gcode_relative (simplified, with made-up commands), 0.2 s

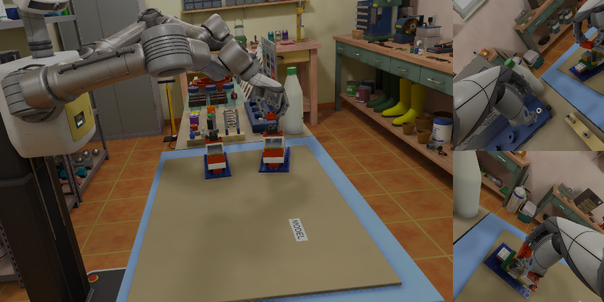R 738 5 161, -1 1 -100, 100 -6 -1, 25, tips 15 29 134, 26 71 135, 7 71 135, -11 47 60. L 684 273 228, 0 0 -100, -98 21 0, 44, tips 14 -21 134, 26 -81 135, 7 -81 135, -11 -44 71. Base. Camera 575 -1170 520, 0 93 -37, 99 -4 -9

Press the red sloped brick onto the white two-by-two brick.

T1 G91 G1 X10.6 Y26.1 Z-27.3 A-0.4 B0.1 C-6.7 S10.1
T2 G91 G1 X0.0 Y0.4 Z-0.1 A0.0 B0.0 C0.0 S43.9
